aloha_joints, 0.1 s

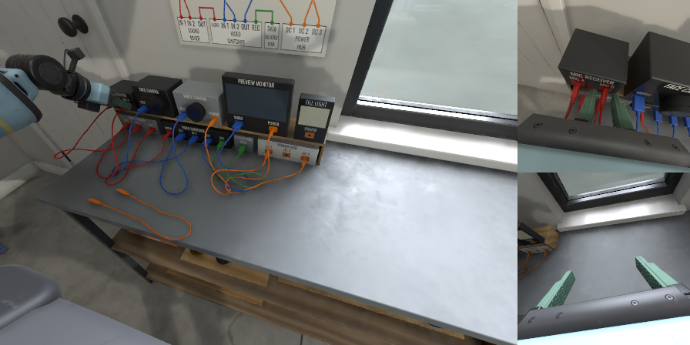R joints 128 79 -63 129 81 -79 42, 505 -343 264, 69 11 -71, 15 -99 -1, 110. L joints 108 69 -65 67 84 -51 -3, 677 604 115, 71 1 -71, 2 -100 0, 27. Torso joints 273. Base. Head 17 46. Camera 231 24 430, 67 21 -72, 29 -96 0
[1.891, 1.207, -1.133, 1.175, 1.458, -0.896, -0.061, 0.24, 2.241, 1.386, -1.094, 2.245, 1.406, -1.383, 0.728, 1.00, 0.273, 0.000, 0.000, 0.000, 0.299, 0.799]

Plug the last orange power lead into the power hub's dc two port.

[1.887, 1.236, -1.129, 1.221, 1.452, -0.895, -0.038, 0.24, 2.242, 1.387, -1.094, 2.246, 1.406, -1.383, 0.728, 1.00, 0.273, 0.000, 0.000, 0.000, 0.299, 0.799]
